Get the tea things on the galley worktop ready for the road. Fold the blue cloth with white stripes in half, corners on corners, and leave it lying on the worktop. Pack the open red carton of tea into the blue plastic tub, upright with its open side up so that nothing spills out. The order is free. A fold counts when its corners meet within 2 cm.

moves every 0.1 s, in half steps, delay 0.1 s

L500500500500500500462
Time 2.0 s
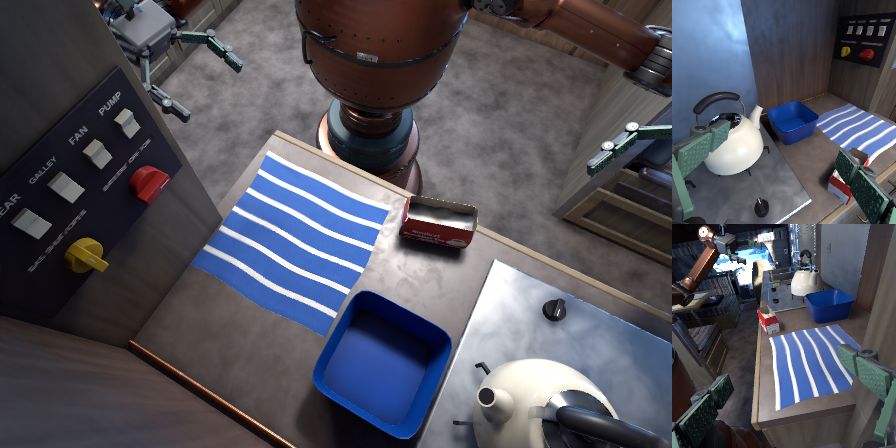C566 R446638378577541451451490414138e390674470 L597615309423538449458530586138e663649405

L493506504502504500500
L484518510505508497500
L467538518508516492500
L451558526514524489500
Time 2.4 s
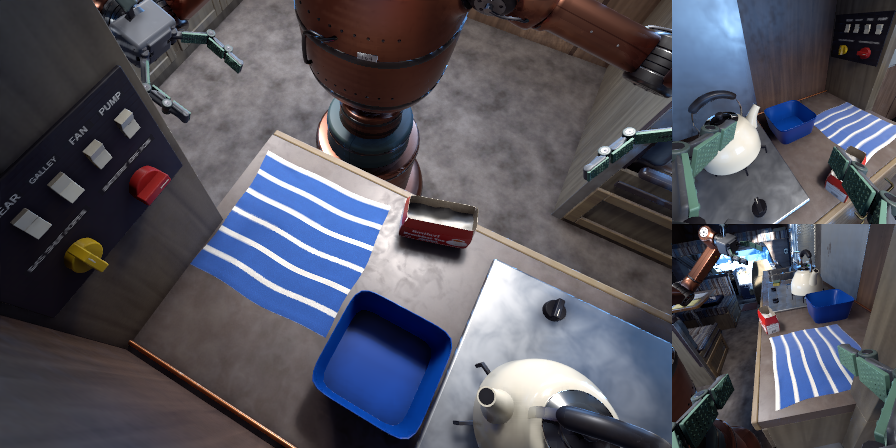C566 R446638377577541451451490414138e390674470 L595617310421540453462528588118e663648405

L435574531517532486500
L426584535521536483500
L423588538521540483500
L421590541521540483500
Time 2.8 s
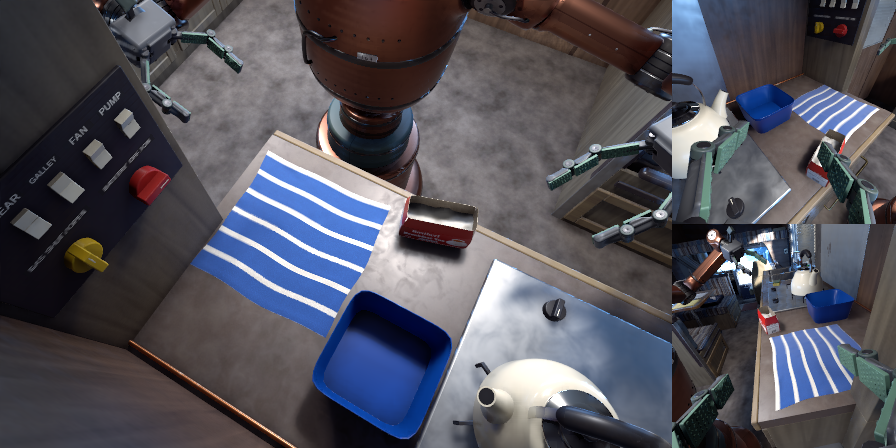C566 R446638377577541451451490414138e390674470 L583630316418551473482521596100e662646401

L421592541521540485500
L423590540521540485500
L427588539521540485500
L430582537520536487500
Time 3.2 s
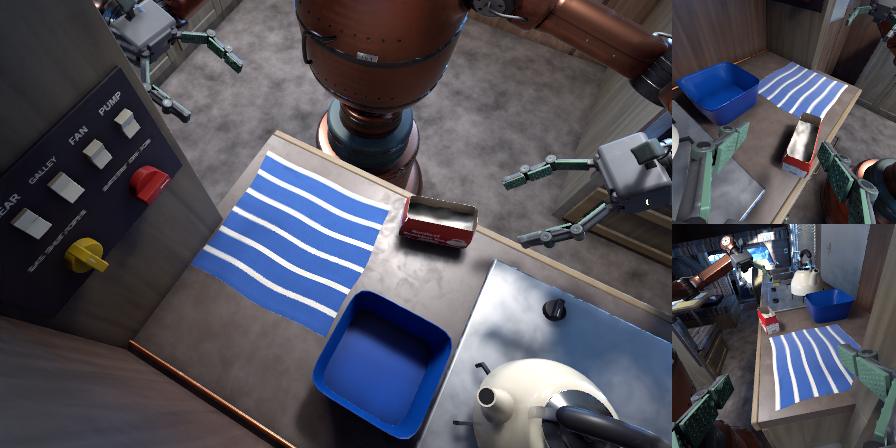C566 R446638377577541451451490414138e390674470 L568647323421561502509508599100e659643393

L441568530516530490500
L456552524512522491500
L475530514509514494500e491484478
L487514507503508497500
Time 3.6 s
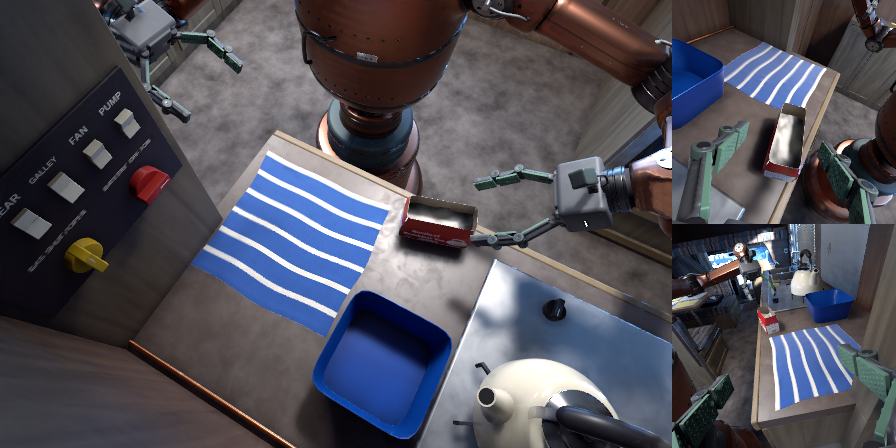C566 R446638377577541451451490414138e390674470 L562656327425564516522501598100e656640386

L497504503
hold
hold
L489516505
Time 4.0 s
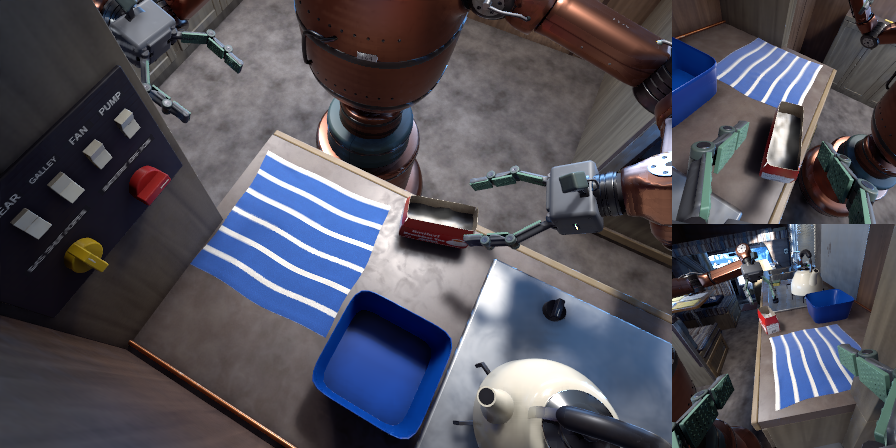C566 R446638377577541451451490414138e390674470 L561656327426564518523500597100e656639385

L478534509
L460562515500498500500
L449580520
L445586521
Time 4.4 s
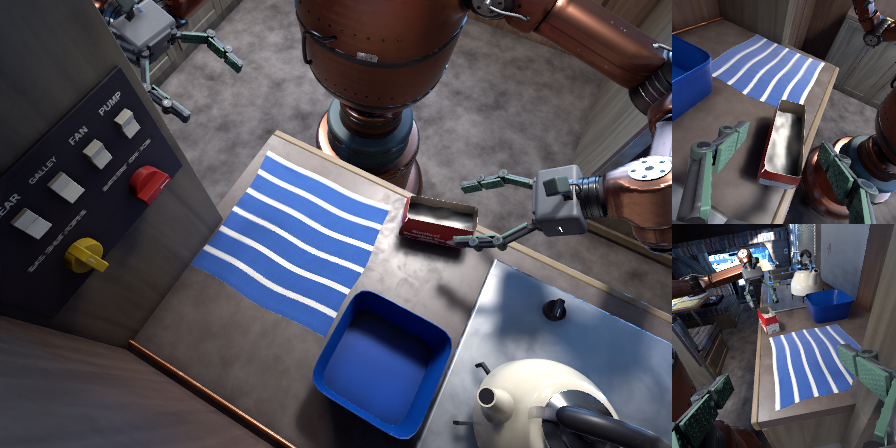C566 R446638377577541451451490414138e390674470 L556665329425564517523500597100e655643386

L449580518
L458566514
L467552510
L481532504
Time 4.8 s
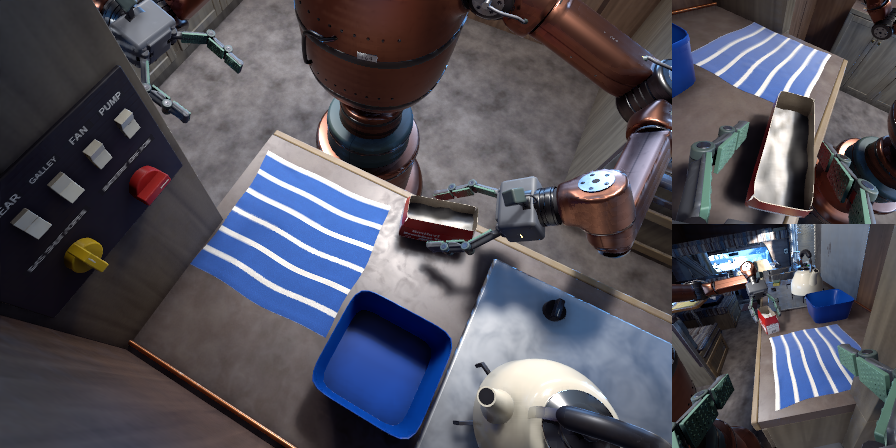C566 R446638377577541451451490414138e390674470 L548677332425564517523500597100e653650385

L490516502
hold
L500500502500500500460
L500500502500500500460
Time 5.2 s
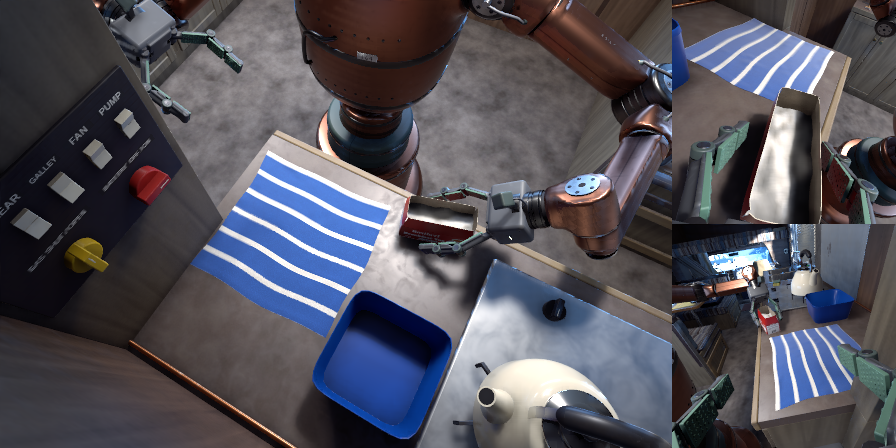C566 R446638378577541451451490414138e390674470 L547679332425564517522500597099e653651385

L500500500500500500460
L500500500500500500460
hold
hold
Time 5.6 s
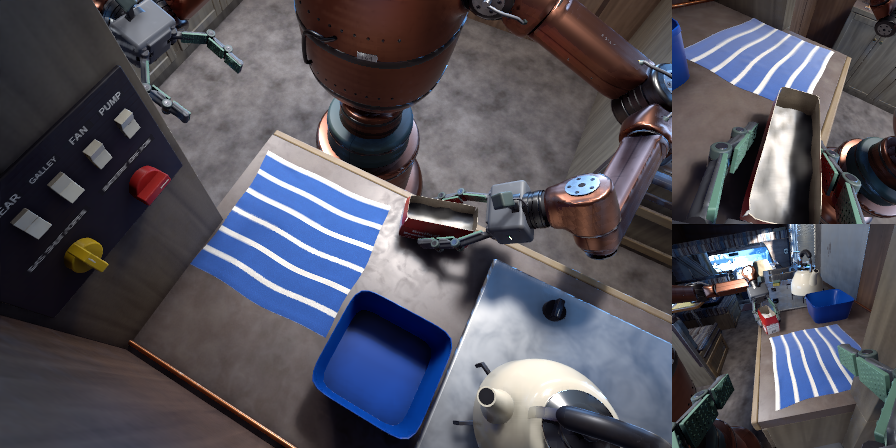C566 R445638377577541451451490414138e390674470 L547679332425564517523500597069e653651385

hold
hold
hold
hold
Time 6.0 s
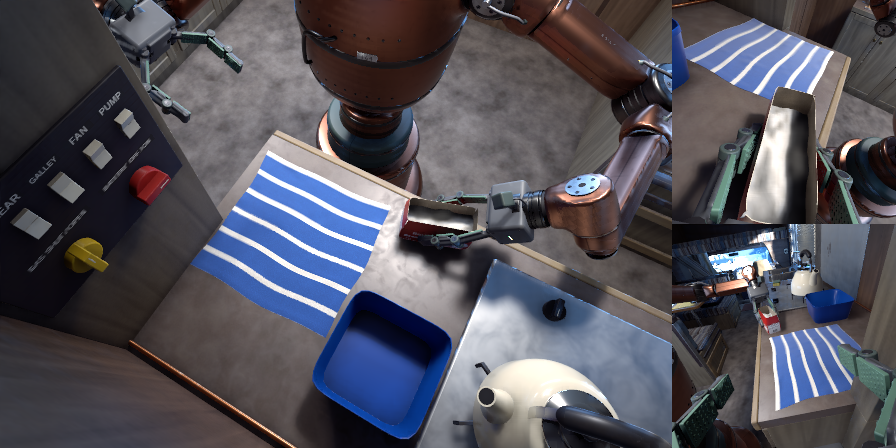C566 R445638378577541451451490414138e390674470 L547679332425564517522500597064e653651385

hold
hold
L500480500
L500460500500498500500
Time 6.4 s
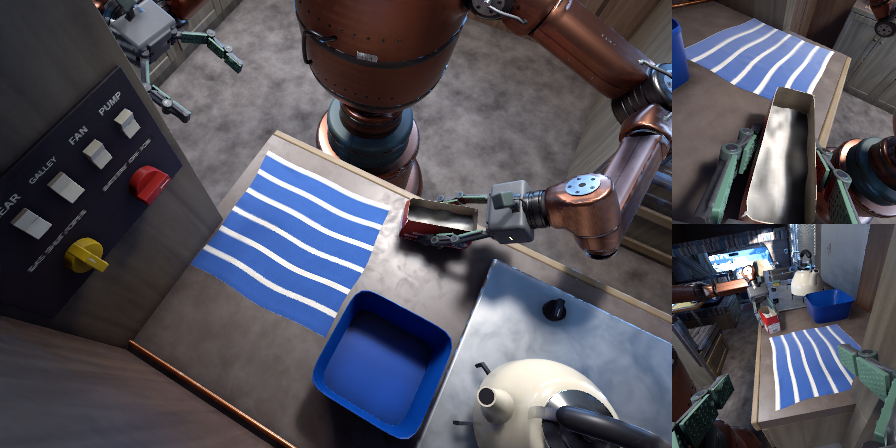C566 R446638377577541451451490414138e390674470 L547679332425564517522500597062e653651385

L500428500500490500500
L500406500500478500500
L500396500500468500500
L497396497500460500500
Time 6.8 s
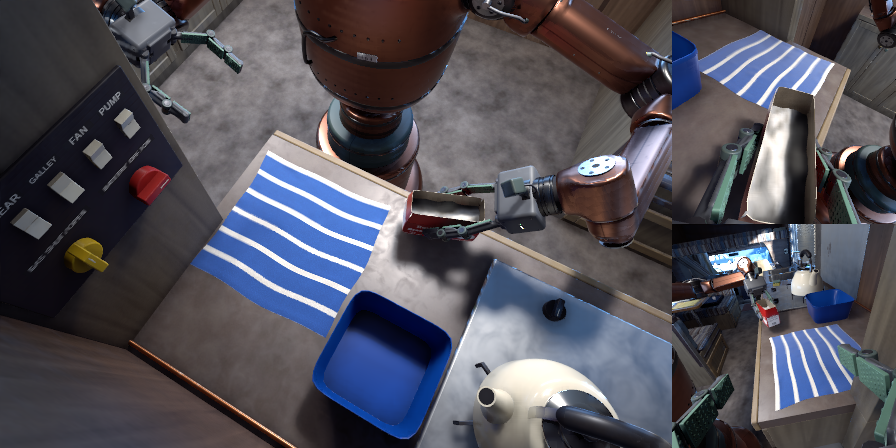C566 R446638377577541451451490414138e390674470 L547663332424565507509500600062e656644387

L493408485500458500500
L485422469500456502500
L474446442500456502500
L465468420500456502500e491428471
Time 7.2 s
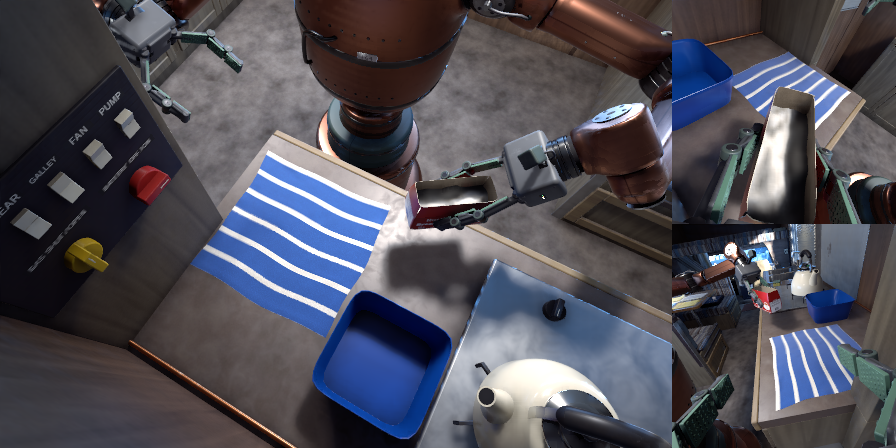C566 R446638378577541451451490414138e390674470 L544651326424564488484499599062e658635388

L459484403498456500500
L455494395498456500500
L459496403498460500500
L464498416498466500500
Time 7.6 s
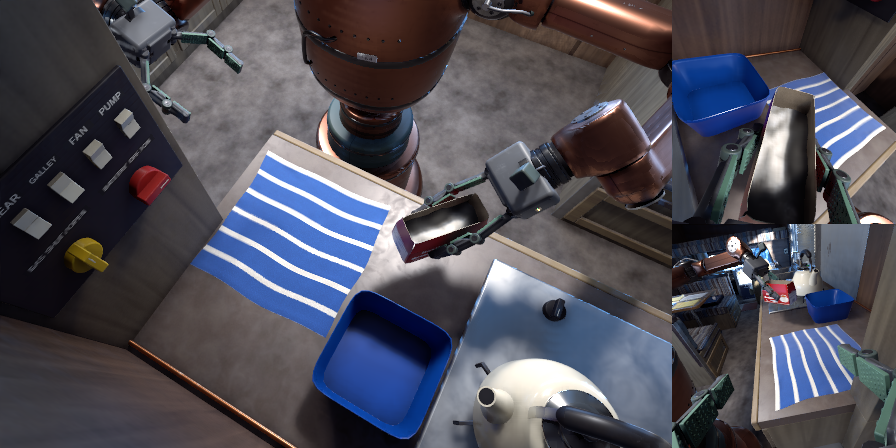C566 R446638377577541451451490414138e390674470 L537650311429565473464499593062e654619380

L470498425498468500500e466438461
L473498426498470500500e465486453
L470498423498468500500e459538440
Re500500502 L467500417500466500500e451558429
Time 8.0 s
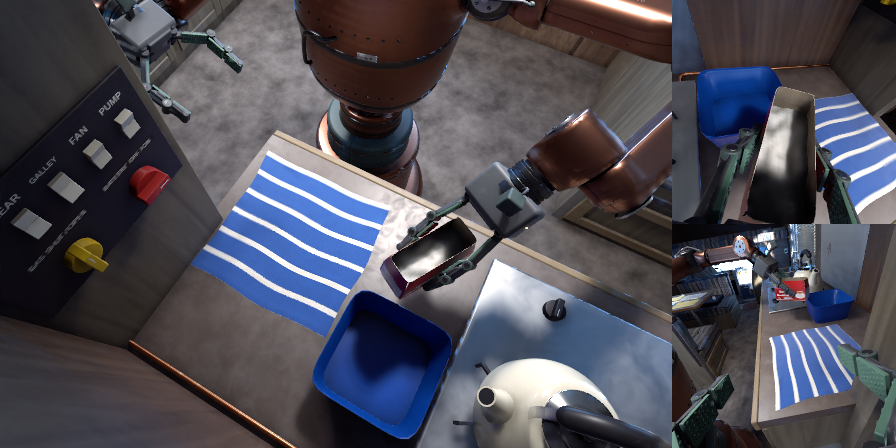C566 R446638378577541451451490414138e390674470 L532650299434564460448500585062e648614373

L460500407500462500500e437556422
L456498399500458498500e421548416
L451498394498456498500
L451500392498454498500
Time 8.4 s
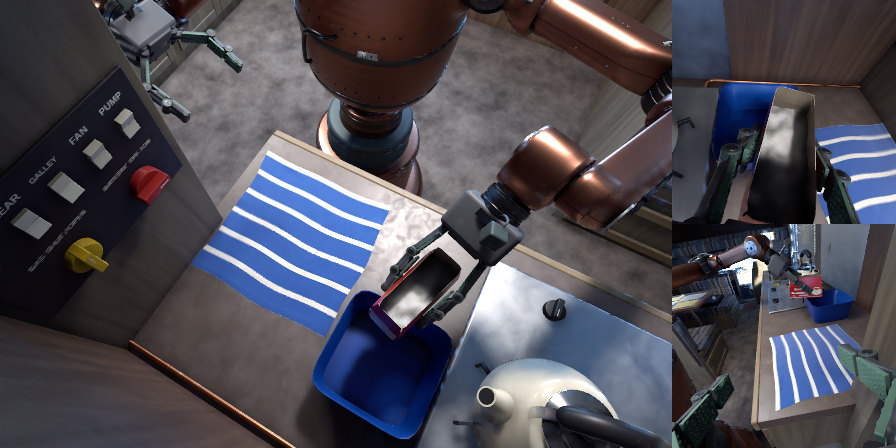C566 R446638378577541451451490414138e390674470 L526650283445565447430499572062e636623359

L453500394498456498500
L457498403498460498500
L466496422498468498500
L475498444498476498500
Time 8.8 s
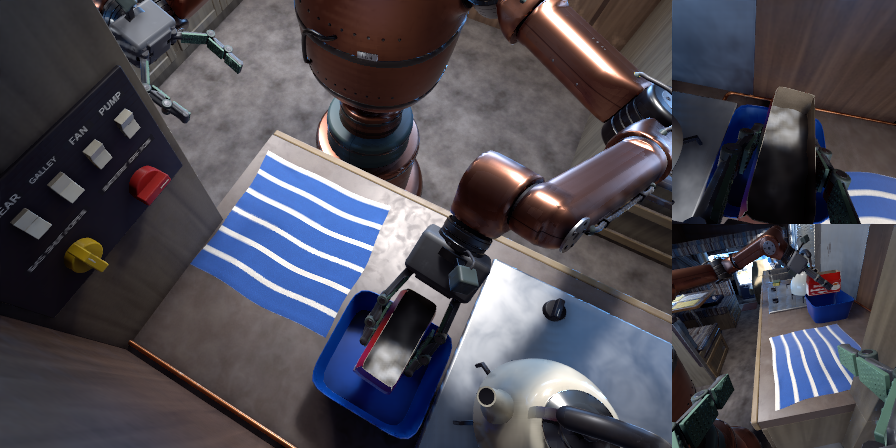C566 R445638377577541451450490414138e390674470 L518650266459564436416500554062e620628348

L487498468
L495500487500494500500
hold
hold
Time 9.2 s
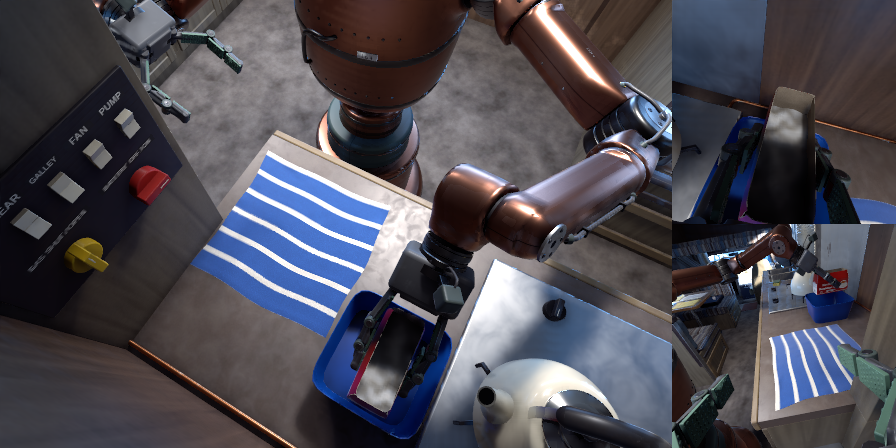C566 R445638377577541451451490414138e390674470 L516650262463564433413500548062e616629345

L500502502
L501518504
L503538505
L503568505
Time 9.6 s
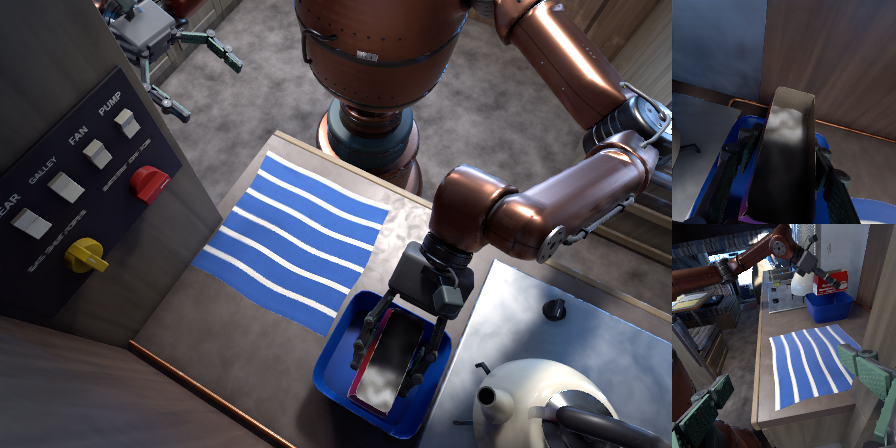C566 R445638378577541451451490414138e390674470 L516652262463564433413500548062e616630346

L503588505
L501598504
L501594504
L500576502
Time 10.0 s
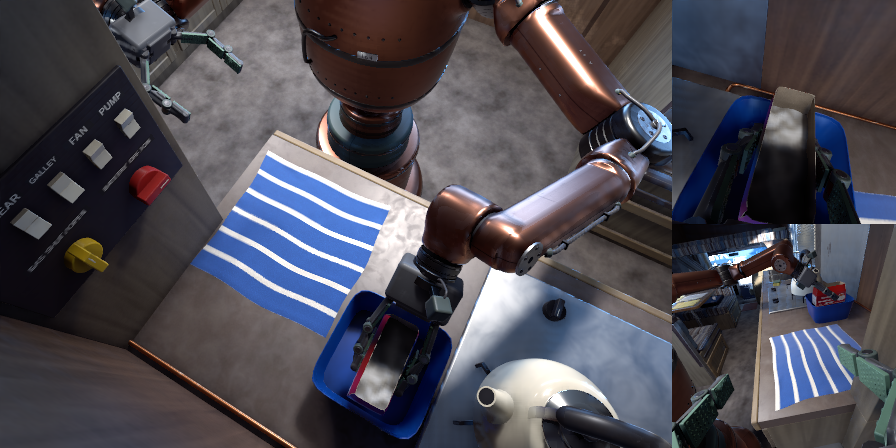C566 R445638377577541451451490414138e390674470 L517667263463564433413500548062e618636348

L500558502
L500542502
L500534502
L500524502
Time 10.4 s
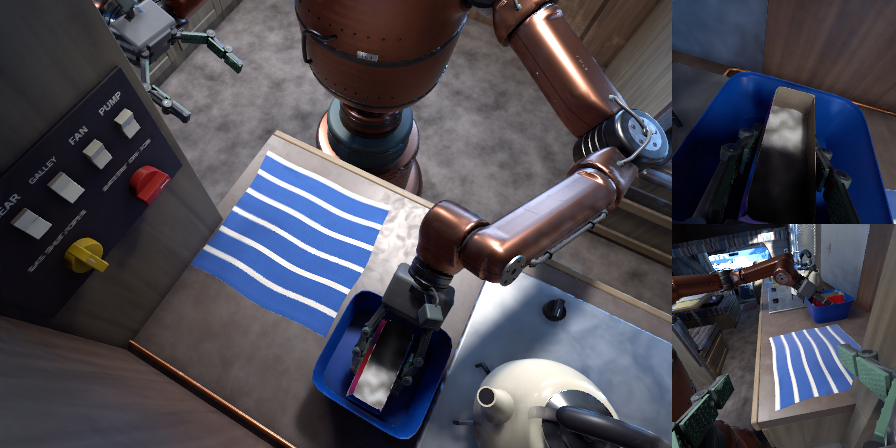C566 R445638377577541451451490414138e390674470 L517676263463564433413500549062e618640348

hold
hold
hold
L500502502500500500526
hold
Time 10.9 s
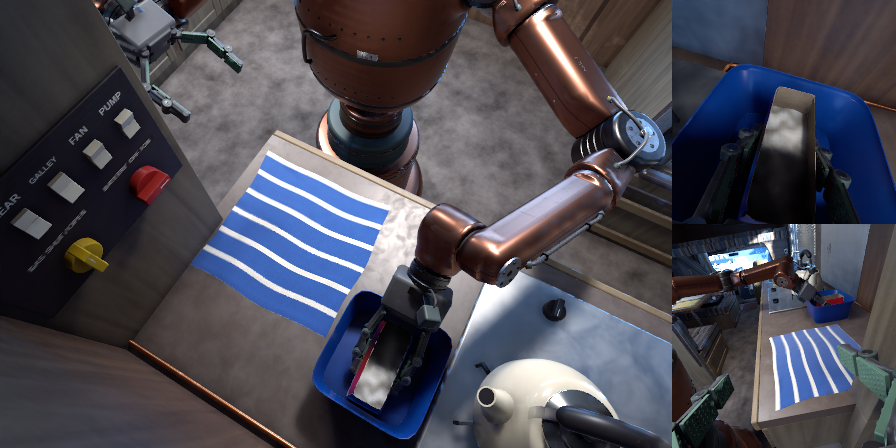C566 R445638378577541451451490414138e390674470 L517678263463564433413500549062e618641349

hold
L500498500
hold
hold
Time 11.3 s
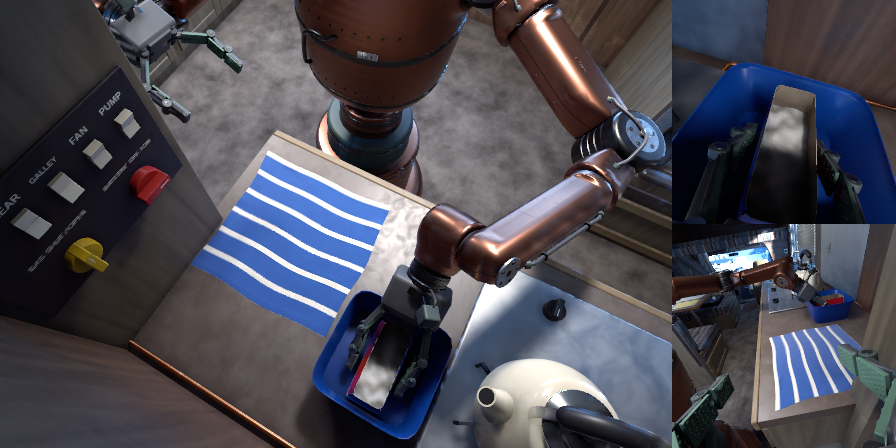C566 R445638378577541451451490414138e390674470 L517678263463564433413500549088e618641349

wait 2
L500496500
L501480504
L504460509
L508428519
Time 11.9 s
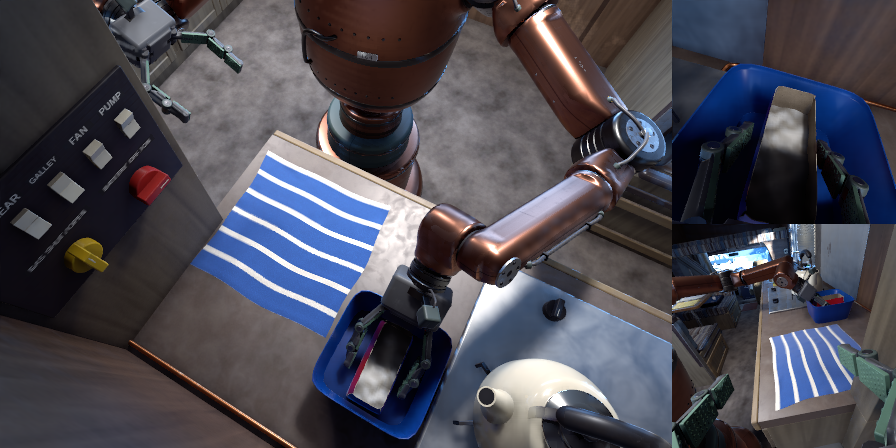C566 R445638377577541451451490414138e390674470 L517677263463564433413500549088e619640349

R500500502500500500460 L513406528502500500460
R505506505505506503460 L519396547502504498460
R510514508511514504460 L520404571503508497460
R517526512520524508460 L525432599505512495500
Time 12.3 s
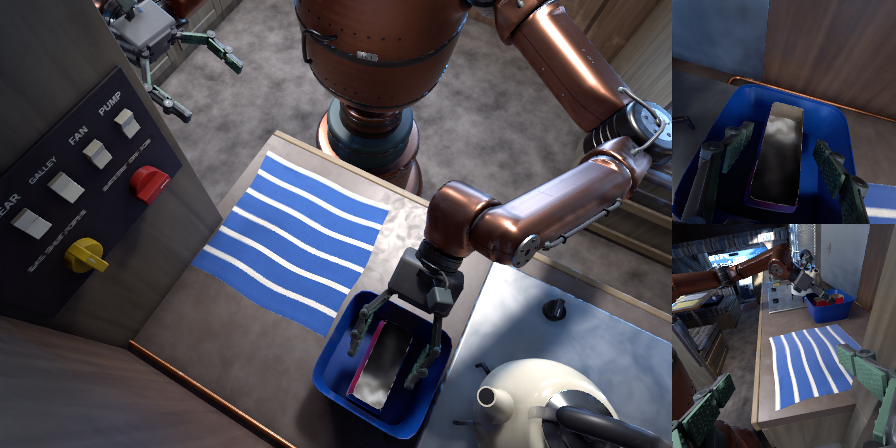C566 R446639378576542450449491414129e390673471 L519662268462565433413500549088e623631350

R522538515527532510460 L525460617507516494500
R525546519532540513460 L526486630508518492500e561444543
R527550520534546513460 L527500633508520492460
R530552522534550513460 L527506635508520492460
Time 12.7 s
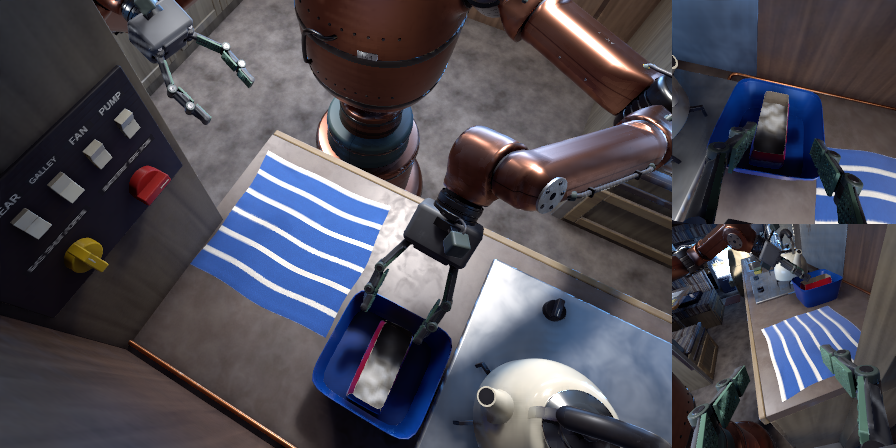C566 R449645380563554444434500425093e386669476 L523655287459568439418502556072e633622357

R530552524531552511460e475456498 L527512635511522493460
R530552524529552512460e479456480 L525518634511522493466
R530552524527554510460e485458462 L525524634509522494500
R530550522525556511464e491456443 L524528632509522494500
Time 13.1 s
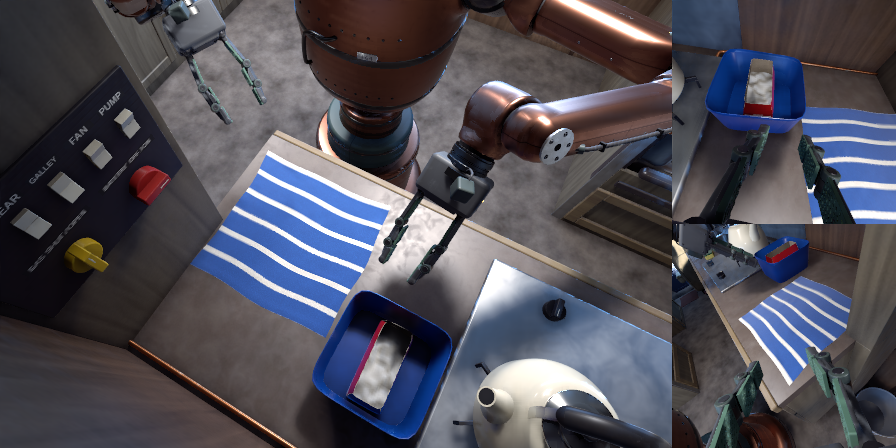C566 R455654384542568440415506448057e382662475 L528657310455572447425502566037e643611367

R530550524523556509500e503462423 L524534632509522494500
R530550524521558510500 L524540630509522496500
R528552522519558510500e520460391 L523548628509522496500
R527548520515556511500e521442384 L523548620507520496500
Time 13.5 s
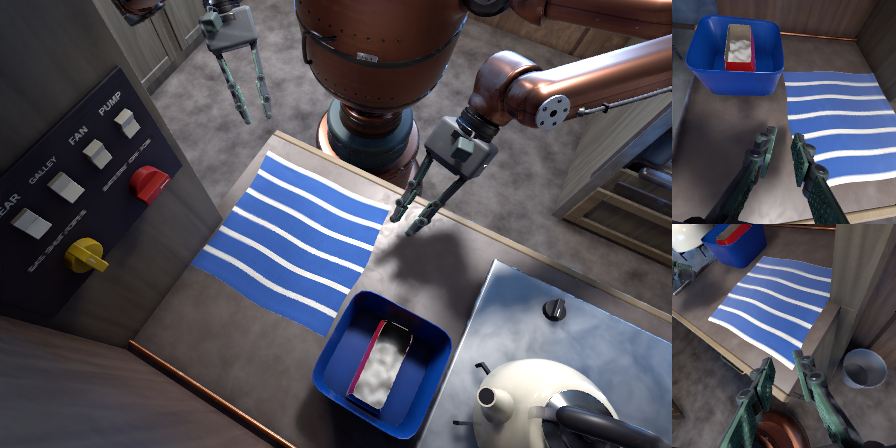C566 R460663387518577439402506479026e383656461 L532663331452575455433502574025e647592380

R525542519510552510500e523430388 L522548612507520496500
R520532516508542508500e525438402 L519540590507516496500
R513524513505532505500e524456427 L513532567506512499500e483450526
R508514508505518503500 L507518537e487468515
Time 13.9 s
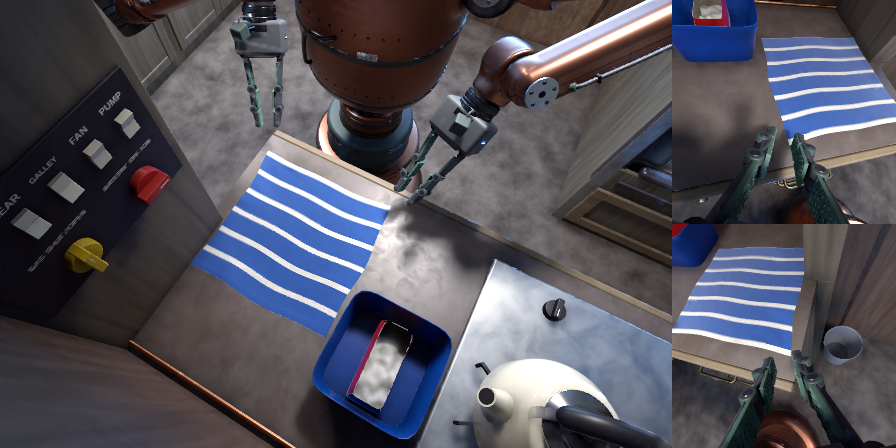C566 R464670390496581442400501508026e387646444 L536670349449578462441501581025e645578388

L500508518502504500500e491480506
L499502506e496494501
Le498498500
hold
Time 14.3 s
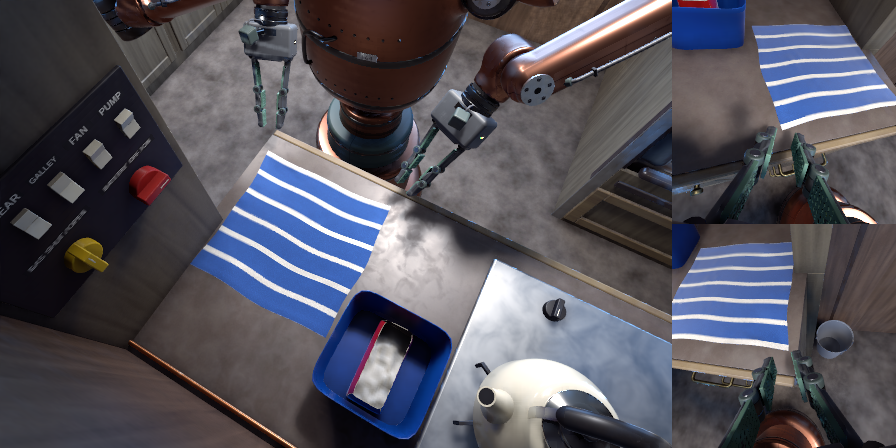C566 R464671391492582443401500514026e388645441 L536672352449578464443500582025e644575389

hold
R498506484e494484501 L484506491
R500514463e492472500 L467514481
R500524445e491460498 L452522470
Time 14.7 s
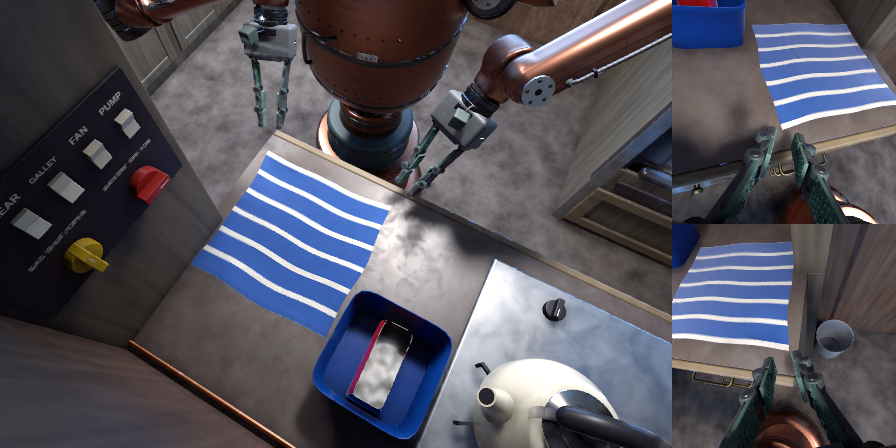C566 R464672390492582443401500514026e388643441 L535672352449578464443501582025e646582385

R502528436502500500500e495464495 L446526463e513708403
R498530439e499480494 L445528465500500502500e488688412
R497536449e498492498 L449536473e472654431
R497544460e504522501 L458544479500500500500
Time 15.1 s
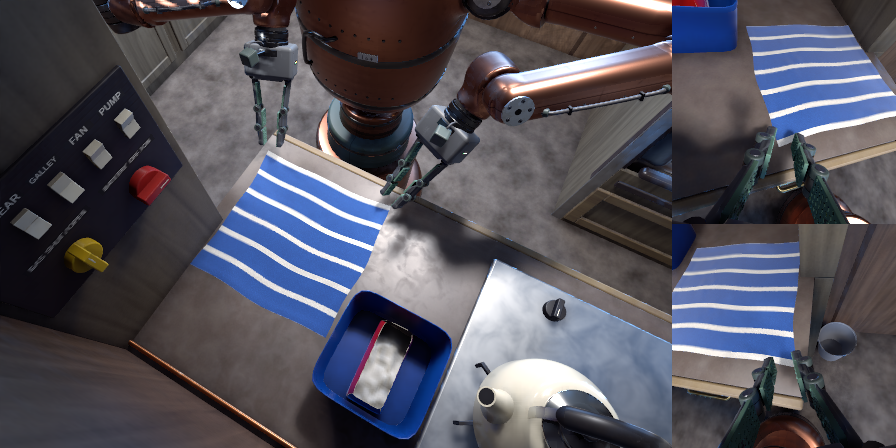C566 R464676380492583444401499514026e388639440 L527676346448578465443499582025e646615370

R500542473 L475542487
R501532487 L488532492
L496518499
R498512500
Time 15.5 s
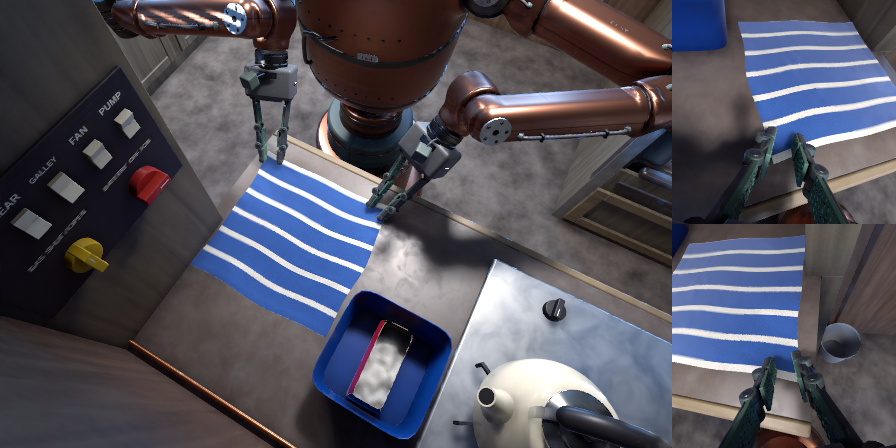C566 R464682375492582444401500514025e388642440 L522682343448578465443500582025e643625366

R498512500
hold
hold
R500512500502500500490 L498514502502500500490
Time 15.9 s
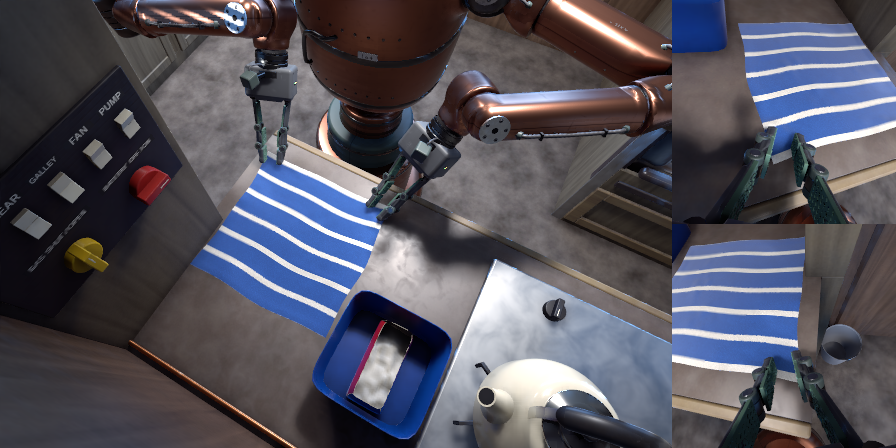C566 R464682375492582443401500514025e388642441 L522682343448577464443500582025e643625366

R504512499502500500490 L497512505502500500490
R506512499502500500490 L495512507502500498490
R508512500504500499490 L495512507503500497491
R506510501504500499493 L497512507503500497493
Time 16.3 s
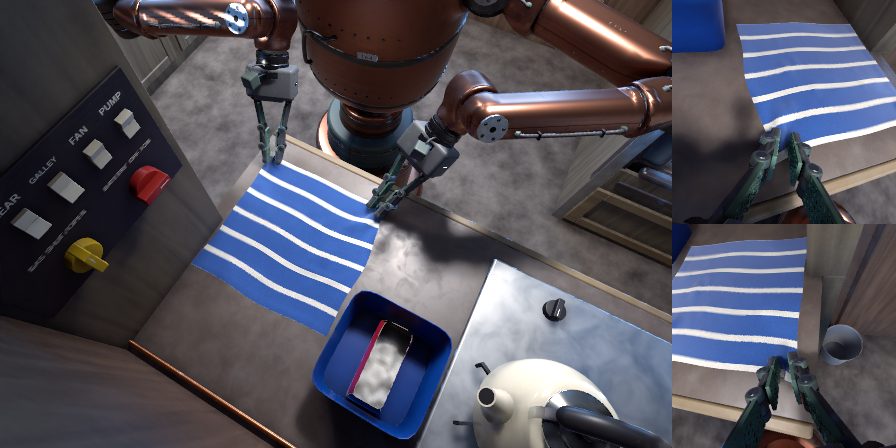C566 R465682375492582443401500514012e389642440 L521682344448577464444500583011e643626365

R504510501502500500494 L499510504504500499495
hold
R500506502 L502506502
R498504500 L502506502502500498495
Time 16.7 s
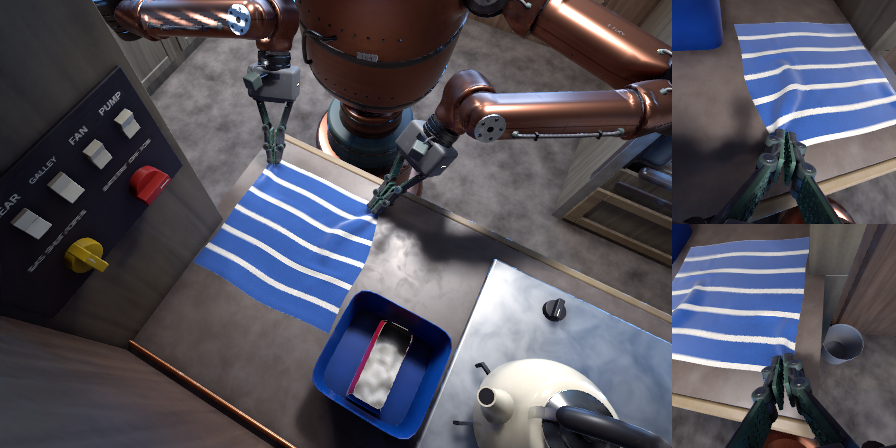C566 R466683375492582443401500514003e389643439 L521682345448578465444500583003e642627365

L502504502
R498502500
hold
hold
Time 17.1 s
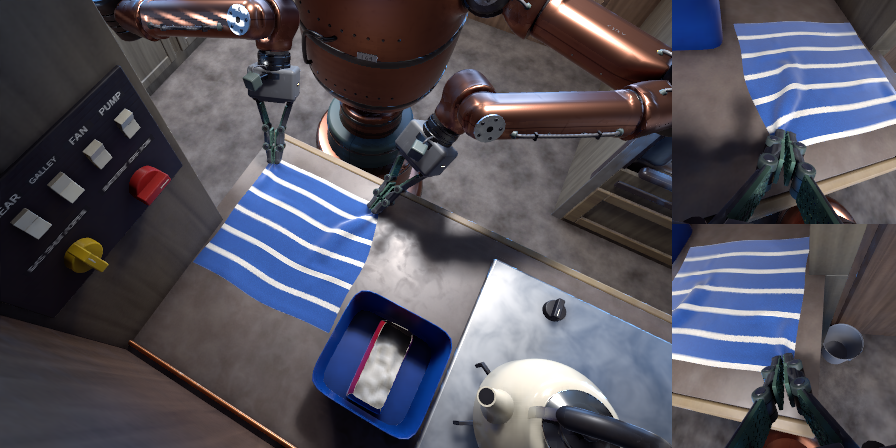C566 R466682375492582443401500514003e389643439 L521682345448578465444500583001e642627365

hold
hold
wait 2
R500484502 L502484502
R500464502502500502500 L502464502
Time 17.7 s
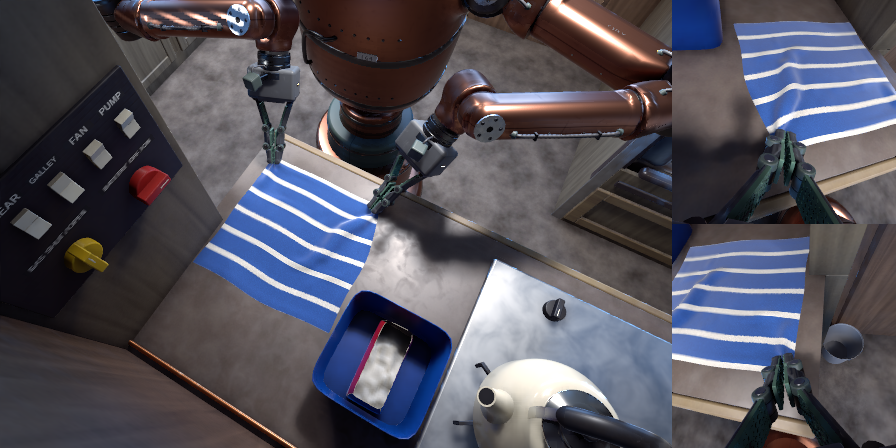C566 R466682375493582443401500514003e389642439 L521682345448578465444500583001e642627365

R504432501 L502430502
R509408502500502500500 L507408503
R513388503496502501500e510410463 L513388503
R519376504492502502500e512382462 L519376504
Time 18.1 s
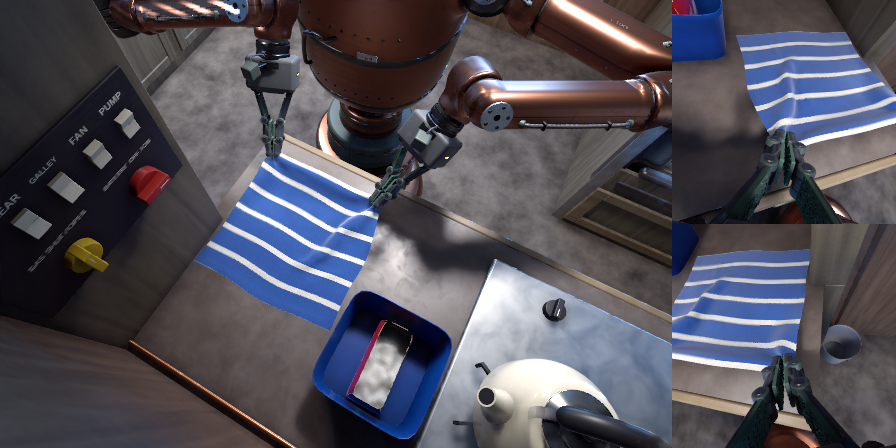C566 R467671375492582444401500514003e390634434 L522671345448578465443500582001e643618366

R521368503490500502500e512352473 L521368503
R524366507490500502500e514358480 L524366505
R524366507490500502500e517352494 L526366504e519412557
R524368507490500502500e522370497 L526366504e514446542
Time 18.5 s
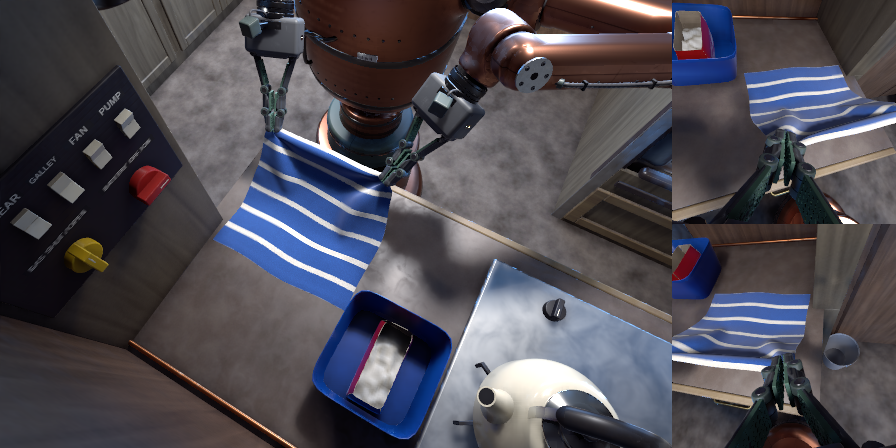C566 R470650376491579439401500514003e392610430 L526650345449578465443500582001e646601374

R524366505490500502500e523368509 L524366505e509478521
R526366504490500500500e524376517 L524368505
R524366505490500500500 L526368504
R524366505490500500500 L526366504
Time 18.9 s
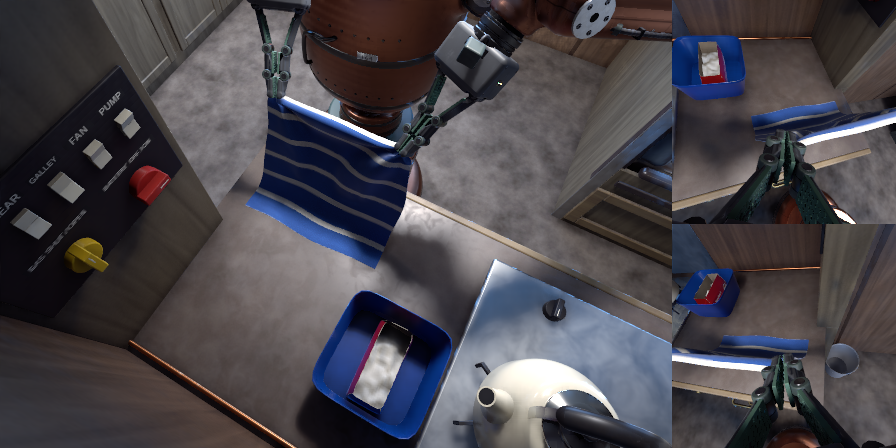C566 R474627376490575435401500514003e396589432 L530627346448578465444500583001e647597377

R523368503488500503500e528402524 L525366500
R519380494488500503500e529408528 L521380493
R504440474490500502500 L506438474
R485510452 L487508454
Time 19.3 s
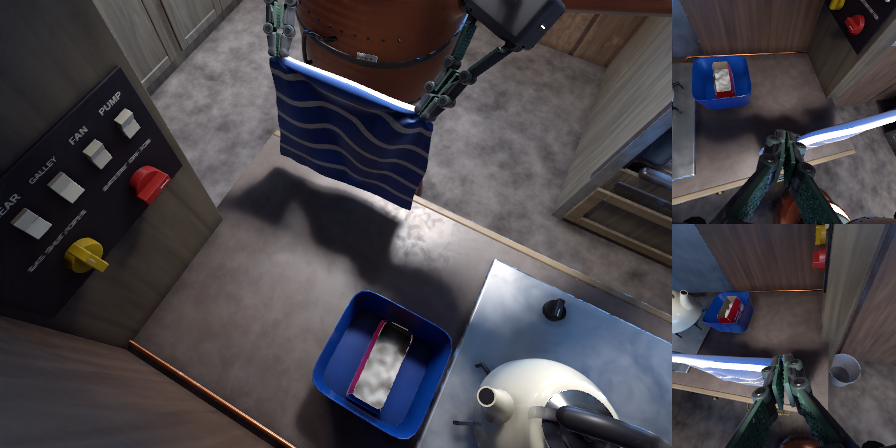C566 R478606376490571430401500515003e401575436 L534606346449578465444500583001e647586383

R468568433 L470568433
R460592423 L462592423
R460594425500500500500 L462594423
R461592427502500500500 L462590425
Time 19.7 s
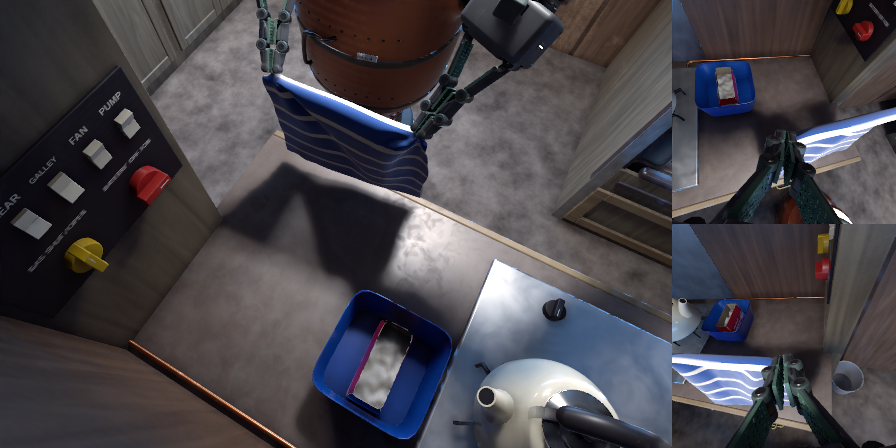C566 R474615365489570430401500514003e397584434 L529615335449579466444500583001e643575388

R458590424 L459590421
R455592420504500499500 L459592419
R455592420 L459592419
R457588422502498500500 L460590423
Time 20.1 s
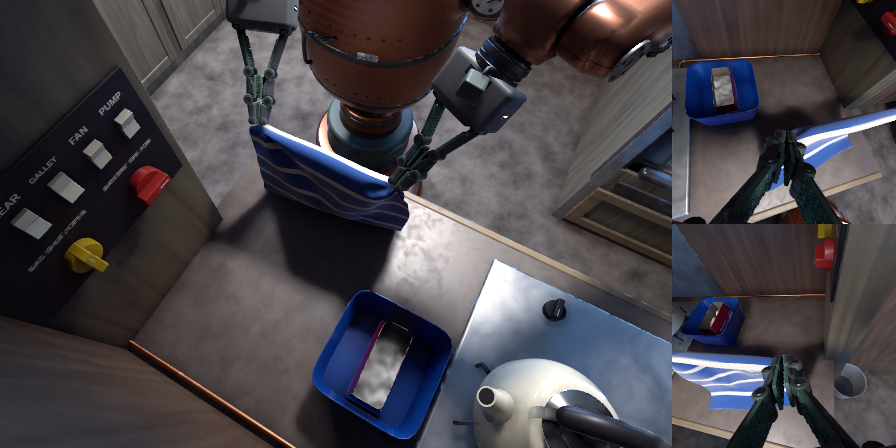C566 R467630353489572431401500515003e394595432 L522629322449579466444500583001e631565384

R460586425502498500500 L462588425
R461582427e492552494 L463584428
R468570442502500500500 L470570441
R476552456 L478552456
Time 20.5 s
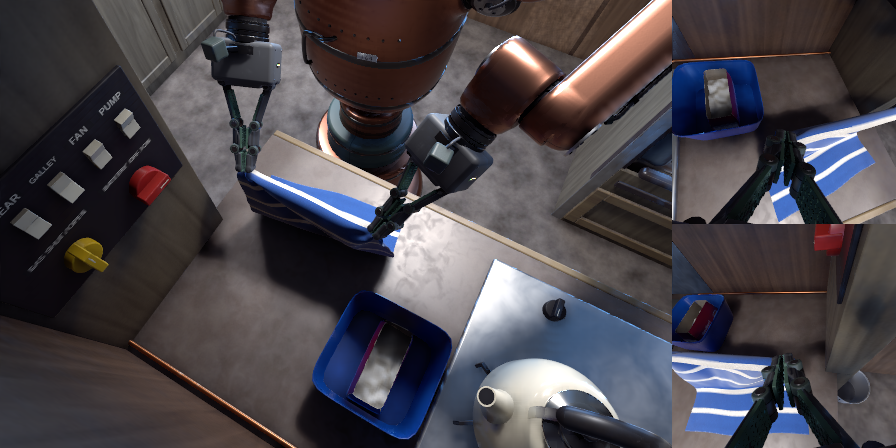C566 R460643340490573432401499514003e393604431 L515643310449579466444500583001e618564375

R486530476 L488530476
R494514491500500500500
hold
R500502502
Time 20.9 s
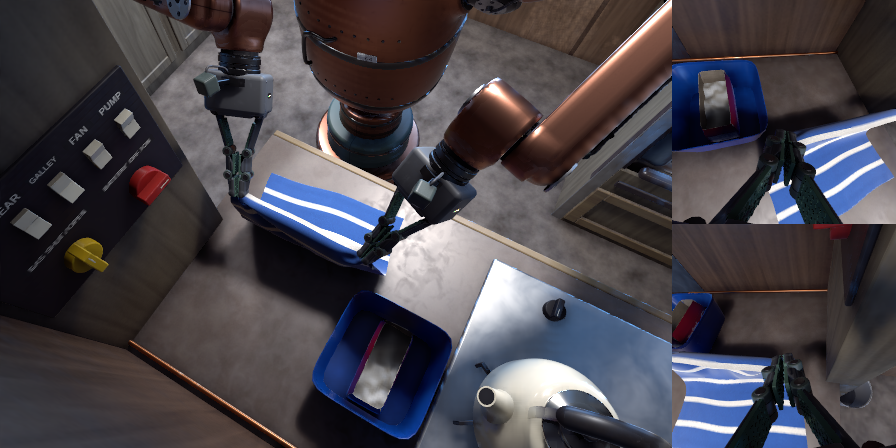C566 R457648336490573433401500514003e393606430 L513648306449579465444500583001e616565372

hold
L502500500
hold
hold
